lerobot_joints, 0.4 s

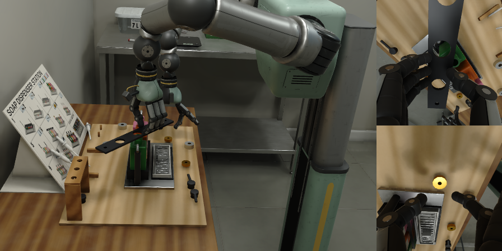R joints 99 44 -124 122 -55 -5 -26, 407 -176 76, -2 14 -99, -99 -17 0, 39, tips 0 -29 144, 23 100 131, 0 28 146, -23 103 129. L joints 111 24 -113 110 -70 14 -47, 483 94 205, -1 1 -100, 75 -67 -1, 23, tips 0 20 144, 23 -21 146, 0 -21 146, -23 -20 146. Torso joints 837. Base. Camera 455 1258 764, -8 -90 -43, -100 6 6
{"right_j1.pos": 99.1, "right_j2.pos": 43.8, "right_j3.pos": -124.3, "right_j4.pos": 122.2, "right_j5.pos": -55.2, "right_j6.pos": -5.4, "right_j7.pos": -26.5, "right_grip.pos": 31, "right_thumb_x.pos": 0.0, "right_thumb_y.pos": -29.1, "right_thumb_z.pos": 144.5, "right_index_x.pos": 23.0, "right_index_y.pos": 100.3, "right_index_z.pos": 131.3, "right_middle_x.pos": 0.0, "right_middle_y.pos": 27.6, "right_middle_z.pos": 146.1, "right_ring_x.pos": -23.0, "right_ring_y.pos": 102.5, "right_ring_z.pos": 129.0, "left_j1.pos": 111.5, "left_j2.pos": 23.5, "left_j3.pos": -113.3, "left_j4.pos": 109.5, "left_j5.pos": -70.3, "left_j6.pos": 13.8, "left_j7.pos": -47.5, "left_grip.pos": 18, "left_thumb_x.pos": 0.0, "left_thumb_y.pos": 20.2, "left_thumb_z.pos": 143.8, "left_index_x.pos": 23.0, "left_index_y.pos": -20.8, "left_index_z.pos": 146.1, "left_middle_x.pos": 0.0, "left_middle_y.pos": -20.6, "left_middle_z.pos": 146.3, "left_ring_x.pos": -23.0, "left_ring_y.pos": -20.5, "left_ring_z.pos": 146.4, "t1.pos": 837.2, "forward.pos": 0.0, "left.pos": 0.0, "turn_left.pos": 0.0}

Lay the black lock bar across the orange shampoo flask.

{"right_j1.pos": 99.0, "right_j2.pos": 43.9, "right_j3.pos": -124.3, "right_j4.pos": 122.2, "right_j5.pos": -55.1, "right_j6.pos": -5.4, "right_j7.pos": -26.5, "right_grip.pos": 31, "right_thumb_x.pos": 0.0, "right_thumb_y.pos": -29.3, "right_thumb_z.pos": 144.4, "right_index_x.pos": 23.0, "right_index_y.pos": 102.9, "right_index_z.pos": 128.8, "right_middle_x.pos": 0.0, "right_middle_y.pos": 27.7, "right_middle_z.pos": 146.1, "right_ring_x.pos": -23.0, "right_ring_y.pos": 102.1, "right_ring_z.pos": 129.7, "left_j1.pos": 109.2, "left_j2.pos": 9.3, "left_j3.pos": -111.1, "left_j4.pos": 97.2, "left_j5.pos": -69.9, "left_j6.pos": 16.5, "left_j7.pos": -15.1, "left_grip.pos": 6, "left_thumb_x.pos": 0.0, "left_thumb_y.pos": -13.8, "left_thumb_z.pos": 124.3, "left_index_x.pos": 23.0, "left_index_y.pos": -2.3, "left_index_z.pos": 139.1, "left_middle_x.pos": 0.0, "left_middle_y.pos": -1.6, "left_middle_z.pos": 138.3, "left_ring_x.pos": -23.0, "left_ring_y.pos": -1.0, "left_ring_z.pos": 138.9, "t1.pos": 837.2, "forward.pos": -0.2, "left.pos": -0.1, "turn_left.pos": 0.0}
